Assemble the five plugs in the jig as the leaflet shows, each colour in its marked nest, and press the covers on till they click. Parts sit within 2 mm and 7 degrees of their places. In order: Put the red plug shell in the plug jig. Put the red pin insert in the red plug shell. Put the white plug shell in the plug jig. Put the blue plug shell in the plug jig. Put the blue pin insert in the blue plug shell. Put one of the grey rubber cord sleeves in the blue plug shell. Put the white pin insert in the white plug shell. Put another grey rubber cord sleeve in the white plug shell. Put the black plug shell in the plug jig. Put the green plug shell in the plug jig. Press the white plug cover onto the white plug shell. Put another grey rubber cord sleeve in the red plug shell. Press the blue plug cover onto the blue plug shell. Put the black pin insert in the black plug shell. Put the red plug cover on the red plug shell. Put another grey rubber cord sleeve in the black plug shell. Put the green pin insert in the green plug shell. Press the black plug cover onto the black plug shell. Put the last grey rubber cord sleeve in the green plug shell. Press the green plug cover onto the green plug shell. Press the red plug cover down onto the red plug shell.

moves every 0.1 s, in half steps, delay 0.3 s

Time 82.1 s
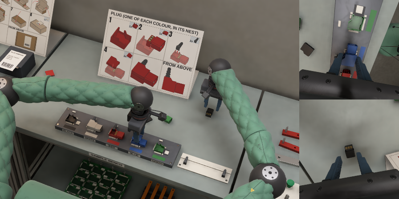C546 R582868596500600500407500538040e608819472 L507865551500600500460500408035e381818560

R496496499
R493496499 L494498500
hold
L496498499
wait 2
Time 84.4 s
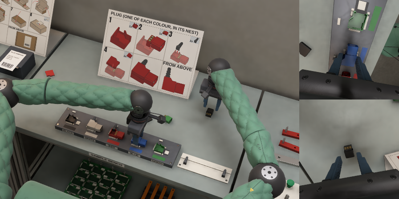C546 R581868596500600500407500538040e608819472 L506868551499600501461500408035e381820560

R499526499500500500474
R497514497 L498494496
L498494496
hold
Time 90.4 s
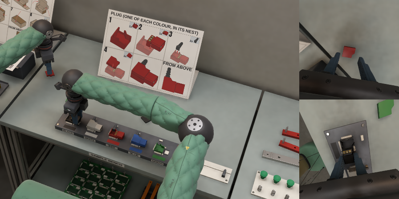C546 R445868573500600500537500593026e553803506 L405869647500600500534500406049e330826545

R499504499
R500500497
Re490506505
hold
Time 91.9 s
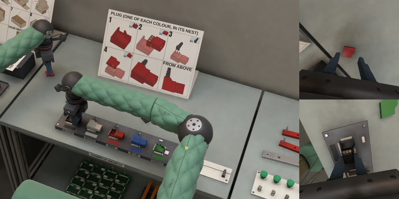C546 R445871574500600500537500593026e552804507 L406869647500600500534500406049e330826545

L501528499500500500474
L503516497
hold
hold
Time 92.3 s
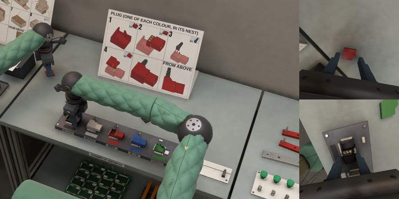C546 R445871574500600500537500593036e552804507 L405874647500600500534500406049e330828545

R501496499
R501482499
R503462497
R515438492500508500500
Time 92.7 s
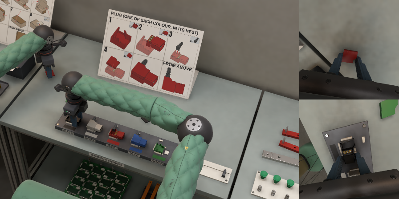C546 R445871573500600500537500593036e552804507 L405877647500600500534500406035e330829545

R535424485500518500500e520468483 L500494497
R566432473500532500500e548464470 L501480496e516494509
R595450462500542500500e577472458 L505462494501496501500
R613474456500544500500e592488453 L517438483501482501500
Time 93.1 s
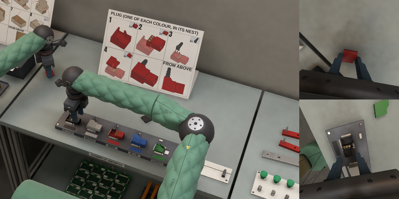C546 R447862573500600500540500591036e553801506 L405877647500600500534500406035e330829545

R619488456500546500485e593494449 L532428467500466500500
R616496456500546500500e589500448 L550434443500450500500
R616498456499546501500e587502444 L568452424500438500500
R618498455499546501500e587502438 L581466411499432499500
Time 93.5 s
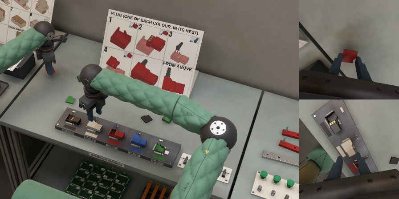C546 R466854565500600501565499576036e569793495 L407868645500600500542500409035e330825545

R616498456499544499500e580504437 L585478407499432499500
R618498457499544499500e578506433 L586484405499430499500
R618500457500544500500e576508429 L586484405499428499500
R619498456500546500500e575510425 L589486405497428500500
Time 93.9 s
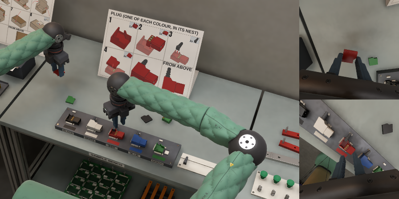C546 R490854556500600501586500551021e589791481 L421859629500600501577500436035e329821544

R616498456500546500500e569510425 L588486407497432500500
R613500456499544499500e565512424 L588488407499432499500
R616502456499544499500e562516421 L586488405499430499500
R616506456500546500500e559522418 L586488405500428500500
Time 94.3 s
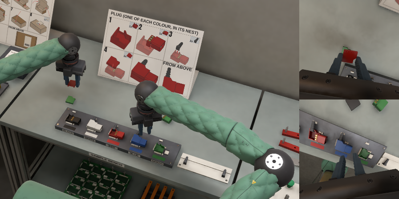C546 R515854547500600501598500520021e606791463 L439857610500600500598501482035e331819545

R612514458500546500500e555524420 L586486405500430500500
R597532463500540500500e543532439 L586486405500432500500
R576546471499534499500e534534455 L586490408499432499500
R546550482499524499500e520532480 L586496408499430499500
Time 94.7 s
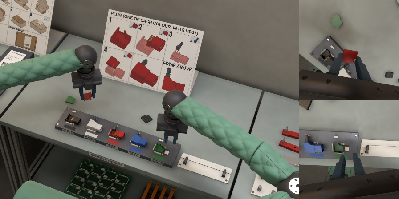C546 R539855537500600501599500487021e620793444 L456854590500600500594500533035e337816547

R519542490500512500500e507522498 L581504411499432499500
R503522497e501514508 L569520422500438500500
L553536437500448500500
L530544463500464497500
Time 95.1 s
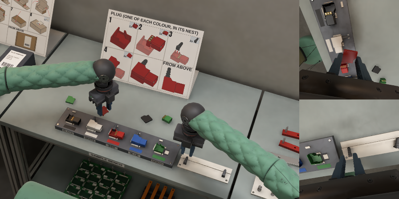C546 R553865532500600500594500466021e628798432 L474853571499600500567500574035e348811551

L513542482500480497500
L501526496
L500514497
hold
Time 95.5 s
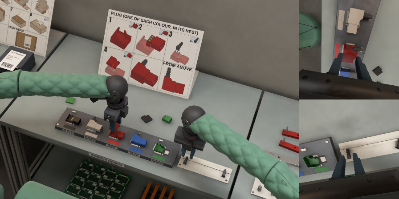C546 R553867532500600500594500465021e629800431 L484861560500600500539500592035e358810554

hold
hold
hold
L496498499
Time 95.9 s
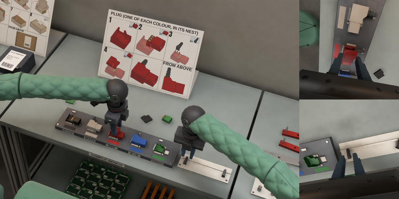C546 R553867532500600500594500465021e629800431 L485865559500600500538500592035e358812555

R497496500 L494498500
R496496502 L494500500
L496498499
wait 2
L499498499
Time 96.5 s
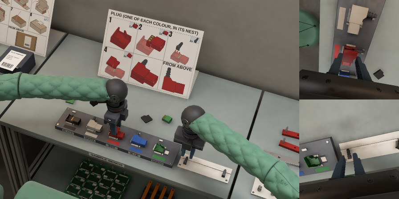C546 R553867532500600500594500465021e628800431 L484865560500600500538500592035e358812554

L496502499
L493508499500498500500
L494510500
L497508500
L499506499
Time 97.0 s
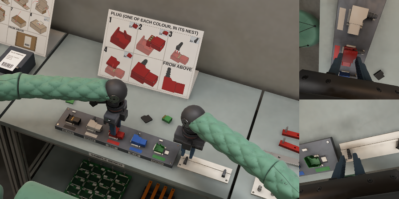C546 R553867532500600500594500465021e628800432 L484865560500600500538500592035e357813554

L499504499
L499504499
L499508499e510506504
L499512499e510506504
